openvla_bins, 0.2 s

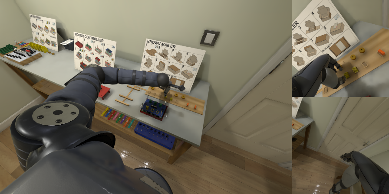R 545 274 149, 0 64 77, 62 -60 50, 96, tips 15 -12 123, 21 106 124, 4 106 125, -13 107 122, -28 104 102. L 138 -25 752, 0 64 77, -43 70 -57, 8, tips 15 -30 124, 15 -64 126, 7 -44 74, -10 -40 66, -22 -39 59. Base. Head 38 50. Camera 621, 0 -64 -77

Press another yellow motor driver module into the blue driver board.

128 128 128 128 128 128 255 128 128 128 128 128 128 128 128 128 128 128 128 128 128 128 128 128 129 128 128 128 22 128 128 128 128 128 128 128 128 128 128 128 128 128 128 128 128 128 128 128 128
